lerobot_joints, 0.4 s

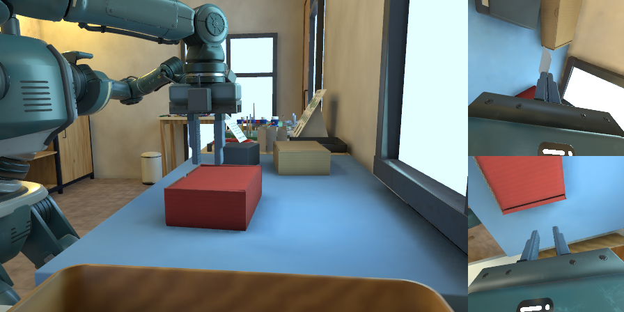R joints 112 30 -111 83 -70 84 -41, 524 -160 145, 1 0 -100, 100 -1 1, 28. L joints 130 98 -116 136 -112 62 -54, 430 347 191, 75 -9 -65, 65 -10 76, 0. Torso joints 345. Base. Camera 681 -736 250, -19 97 -17, 98 19 -1
{"right_j1.pos": 112.1, "right_j2.pos": 30.5, "right_j3.pos": -110.6, "right_j4.pos": 83.1, "right_j5.pos": -70.4, "right_j6.pos": 83.6, "right_j7.pos": -41.2, "right_grip.pos": 25, "left_j1.pos": 129.6, "left_j2.pos": 97.7, "left_j3.pos": -115.9, "left_j4.pos": 135.9, "left_j5.pos": -111.6, "left_j6.pos": 61.8, "left_j7.pos": -54.0, "left_grip.pos": 0, "t1.pos": 345.4, "forward.pos": 0.0, "left.pos": 0.0, "turn_left.pos": 0.0}

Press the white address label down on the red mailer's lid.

{"right_j1.pos": 112.1, "right_j2.pos": 30.5, "right_j3.pos": -110.6, "right_j4.pos": 83.2, "right_j5.pos": -70.4, "right_j6.pos": 83.5, "right_j7.pos": -41.2, "right_grip.pos": 25, "left_j1.pos": 125.7, "left_j2.pos": 70.4, "left_j3.pos": -118.6, "left_j4.pos": 135.4, "left_j5.pos": -123.8, "left_j6.pos": 62.0, "left_j7.pos": -20.5, "left_grip.pos": 0, "t1.pos": 346.7, "forward.pos": -0.1, "left.pos": 0.0, "turn_left.pos": 0.0}
